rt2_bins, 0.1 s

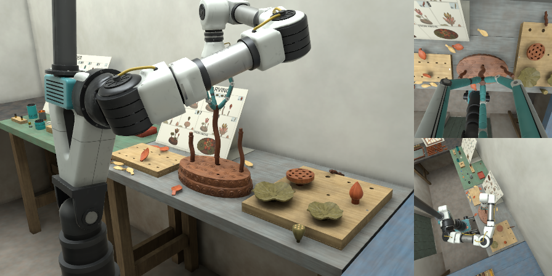R 492 -17 266, 0 -1 -100, -39 -92 1, 9, tips 0 -11 198, 9 5 199, -10 5 199. Base. Camera -327 -885 543, 63 71 -31, 74 -67 -4

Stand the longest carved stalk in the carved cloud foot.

0 128 128 126 128 128 128 255 128 128 128 128 128 128 128 128 128 128 128 128
